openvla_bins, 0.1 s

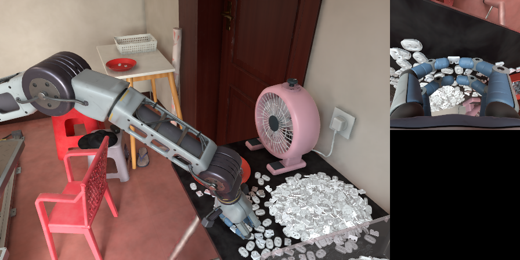R 120 253 837, 26 67 69, -62 -43 65, 15, tips 18 -17 131, 18 14 131, -18 10 129, -18 -10 129. Base. Camera 760, 1 -84 -54

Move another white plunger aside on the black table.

128 130 129 128 128 128 1 128 128 128 128 128 128 128 128 128 128 128 128 128 128 128
